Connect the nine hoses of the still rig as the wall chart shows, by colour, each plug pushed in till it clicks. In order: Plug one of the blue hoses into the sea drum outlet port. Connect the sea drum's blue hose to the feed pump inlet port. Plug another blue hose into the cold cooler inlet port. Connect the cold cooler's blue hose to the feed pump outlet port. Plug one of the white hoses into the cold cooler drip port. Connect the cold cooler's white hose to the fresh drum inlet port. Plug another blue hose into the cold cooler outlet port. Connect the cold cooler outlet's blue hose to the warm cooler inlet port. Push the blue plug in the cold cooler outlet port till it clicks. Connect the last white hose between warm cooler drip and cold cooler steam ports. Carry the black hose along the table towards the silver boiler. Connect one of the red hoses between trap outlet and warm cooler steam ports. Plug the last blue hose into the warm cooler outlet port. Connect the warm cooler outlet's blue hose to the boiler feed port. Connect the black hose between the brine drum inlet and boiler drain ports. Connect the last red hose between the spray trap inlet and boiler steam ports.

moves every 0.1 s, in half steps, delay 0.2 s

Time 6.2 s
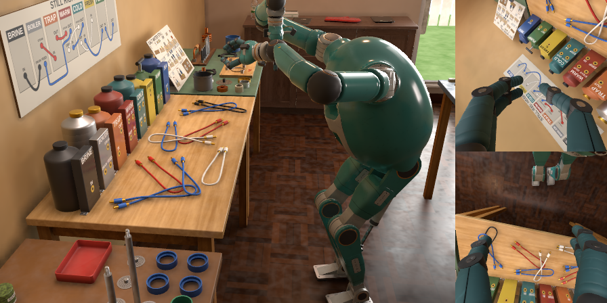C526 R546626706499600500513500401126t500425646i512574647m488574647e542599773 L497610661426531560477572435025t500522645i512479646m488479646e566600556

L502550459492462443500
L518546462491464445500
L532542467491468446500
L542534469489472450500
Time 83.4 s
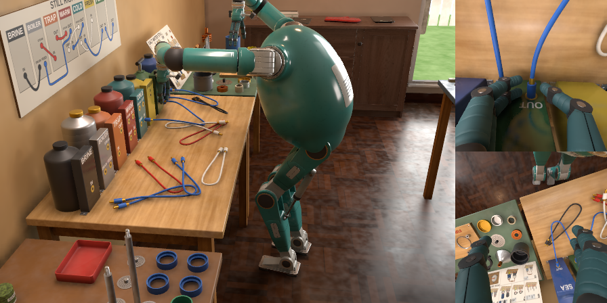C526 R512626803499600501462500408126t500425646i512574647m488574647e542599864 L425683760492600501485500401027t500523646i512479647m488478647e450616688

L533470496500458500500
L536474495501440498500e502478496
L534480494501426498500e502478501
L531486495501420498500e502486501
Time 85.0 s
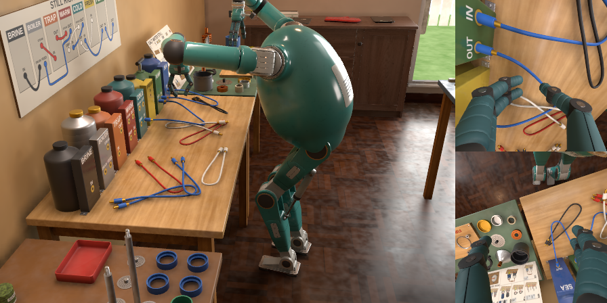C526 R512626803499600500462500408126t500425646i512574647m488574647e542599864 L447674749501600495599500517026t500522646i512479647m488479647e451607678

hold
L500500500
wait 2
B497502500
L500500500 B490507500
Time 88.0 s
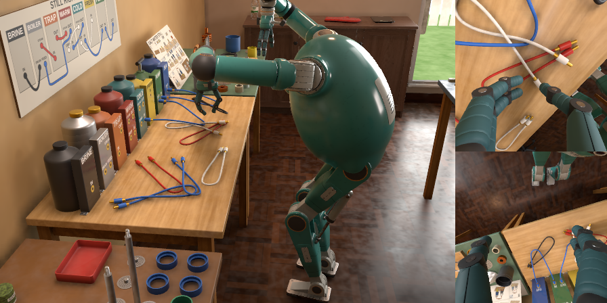C526 R542626758499600500462500408126t500425646i512574647m488574647e572599819 L481677702503600496590499543026t500522646i512479647m488479647e481609630

L521520488504428497500e503498475
L521518488504434497500e503500479
L519516489503446499500e503506481
L515514492501460498500e502504487
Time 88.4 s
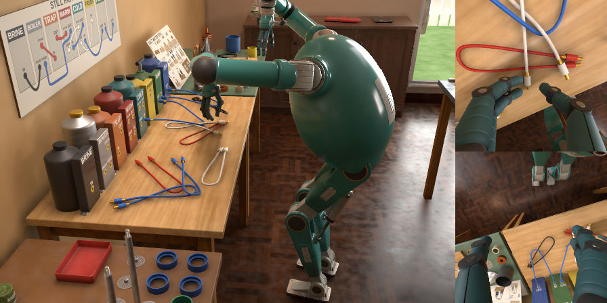C526 R542626758499600500462500408126t500425646i512574647m488574647e572599819 L486681699506600500556496583026t500522646i512479647m488479647e482610626

L510510494501474498500
L509506495501484498500
L506504496500492500500
L501502498500496500500
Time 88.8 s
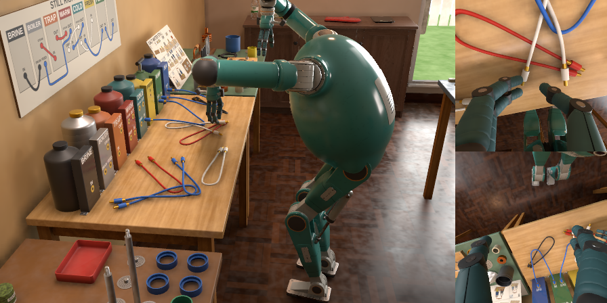C526 R542626758499600501462500408126t500425646i512574647m488574647e572599819 L489684698507600503536495593026t500522646i512479647m488479647e482611623

hold
hold
hold
L495506497500506500500
L488514497500514500500
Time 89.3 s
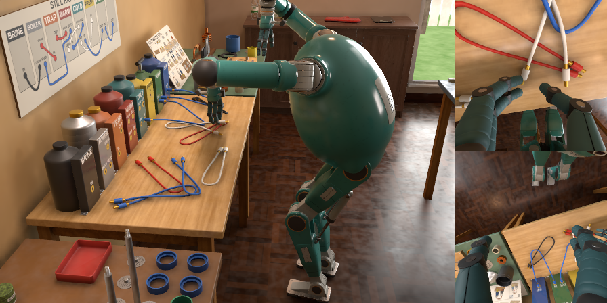C526 R542626758499600501462500408126t500425646i512574647m488574647e572599819 L489684698507600503535495594026t500522646i512479647m488479647e482611623

L487526496499526502500
L488536497499534502500
L493542496500528500500
L496542498502518501500
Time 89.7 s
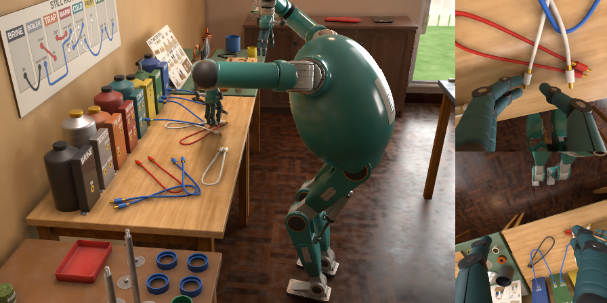C526 R542626758499600501462500408126t500425646i512574647m488574647e572599819 L487687697507600502545495589026t500522646i512479647m488479647e482612623

L500532500502510501500
L500520500
L500512500
hold
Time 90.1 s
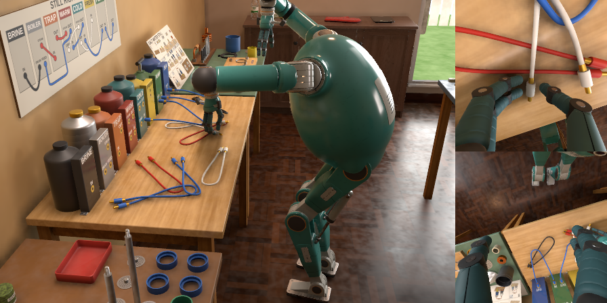C526 R542626758499600501462500408126t500425646i512574647m488574647e572599819 L486696697507600502558495581026t500522646i512479647m488479647e481618624

L502504501
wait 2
Lt500495500i500505500m500505500
hold
Lt500495500m500505500
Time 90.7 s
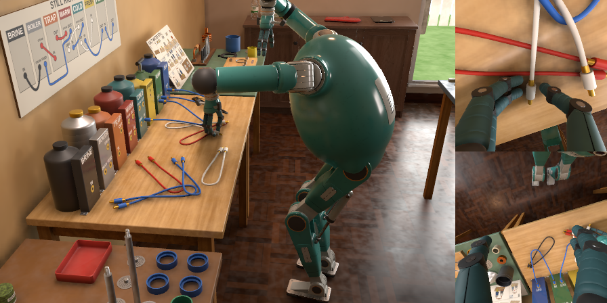C526 R542626758499600501462500408126t500425646i512574647m488574647e572599819 L486697697506600502558495581026t500522646i512479646m488479647e481618624

Lt500495500i500505500m500505500
Lt500495500i500504500m500505500
Lt500495500i500504500m500505500
Lt500500499i500504501m500501500
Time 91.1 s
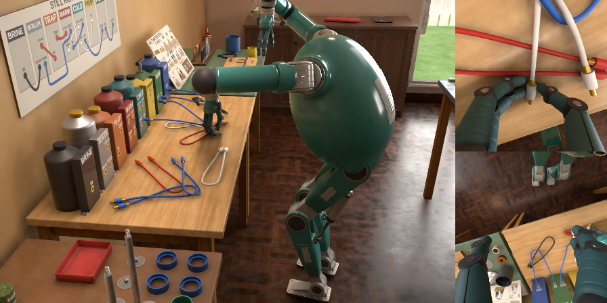C526 R542626758499600501462500408126t500425646i512574647m488574647e572599819 L486697697506600502558495581016t500517646i512483646m488484647e481618624

Lt500501499i500504500
Li500505500
Li500505500
Li500505500
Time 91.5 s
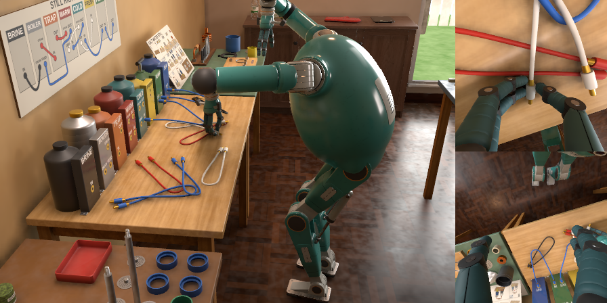C526 R542626758499600501462500408126t500425646i512574647m488574647e572599819 L486697697506600502558495581013t500516645i512487647m488485647e481618624

Lt500496499i500502499m500504499
Lt500489496i500507497m500510497
Lt500482492i500512494m500515494
Lt500481491i500514493m500516493
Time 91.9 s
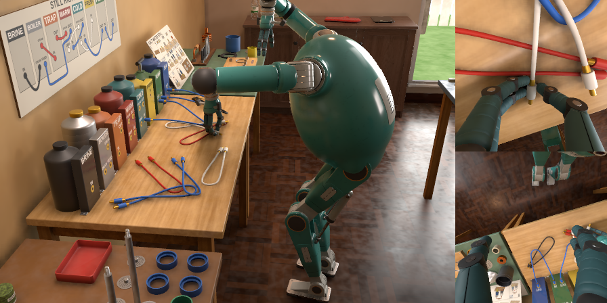C526 R542626758499600501462500408126t500425646i512574647m488574647e572599819 L486697697506600502558495581011t500516645i512490647m488486647e481618624

Li500514494
hold
hold
L500486500t500477489i500517492m500519492
L500468500498502499500t500476488i500518491m500520491
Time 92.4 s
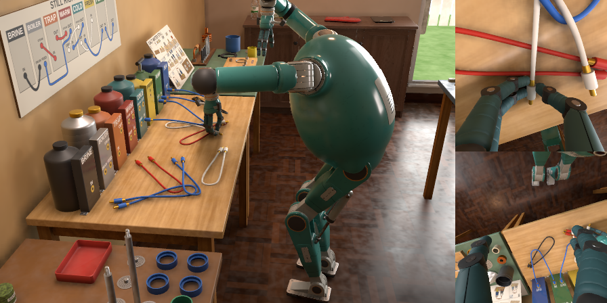C526 R542626758499600501462500408126t500425646i512574647m488574647e572599819 L486697697506600502558495581008t500514645i512491646m488488646e481618624

L492450498500516500500t500476487i500519491
L483442494498534499500e504464493
L463454484498554499500
L444474477498568499500
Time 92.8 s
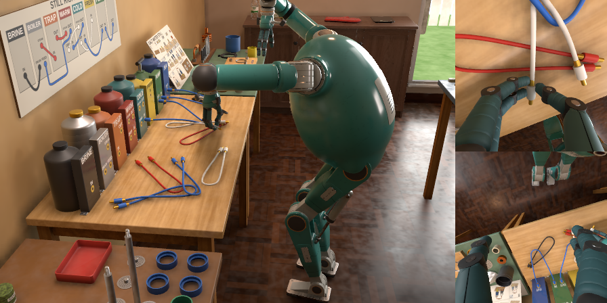C526 R542626758499600501462500408126t500425646i512574647m488574647e572599819 L484687696507600500568495573008t500514644i512490646m488488646e482613623

L437490474497576501500
L439496475497578501500
L442494478497578501500
L443490481496580503500e500492504
